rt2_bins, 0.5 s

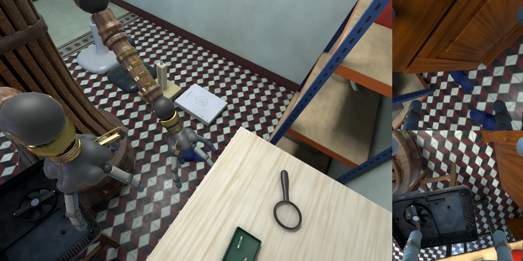R 570 -130 248, 4 6 -100, 44 -90 -4, 195, tips 0 -110 179, 109 0 179, 0 109 179, -109 0 179. L 711 170 10, 67 -7 -74, -11 -99 0, 195, tips 0 110 179, 113 -1 178, 0 -110 179, -110 0 179. Camera 856 -187 808, -25 51 -82, 82 56 10

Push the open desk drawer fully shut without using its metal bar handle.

0 128 128 128 128 128 128 0 128 128 128 128 128 128 128 128 128 128 128 128 134 128 128 128 128 128 0 128 128 128 125 128 130 128 128 128 128 128 128
